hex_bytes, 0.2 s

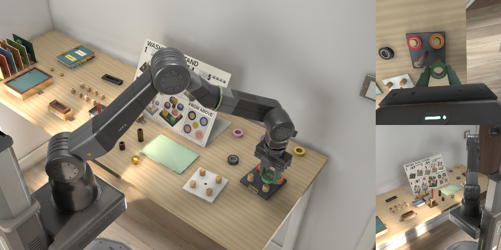R 278 1040 936, 0 100 0, 73 0 -68, 40. Base. Camera 1126, 1 66 75, 100 -1 0

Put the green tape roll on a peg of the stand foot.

80480B8C98167FC7F8ACF800800800
